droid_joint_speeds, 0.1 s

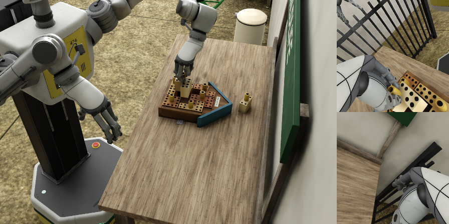R joints 88 77 -43 114 -94 97 -123, 516 -224 311, 0 0 -100, 100 0 0, 104, tips 9 -10 133, 25 112 135, 7 113 135, -11 113 131. L joints 95 92 -84 128 132 -54 -44, 477 250 151, 1 -1 -100, -2 100 -1, 11, tips 16 -37 134, 25 -65 136, 7 -65 135, -11 -40 67. Torso joints 617. Camera 1049 -650 994, -42 58 -70, 82 58 -1

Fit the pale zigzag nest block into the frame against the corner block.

[0.00, 0.01, 0.00, 0.01, 0.00, 0.00, 0.00, 0.00, 0.000, 0.000, 0.000, 0.000, 0.000, 0.000, 0.000, 0.000, 0.000, 0.000, 0.000, 0.000, -0.08, -0.02, -0.03, 0.02, -0.08, 0.08, -0.02, 1.00, 0.000, 0.000, 0.000, 0.000, 0.000, 0.000, 0.000, 0.000, 0.000, 0.000, 0.000, 0.000, 0.001]
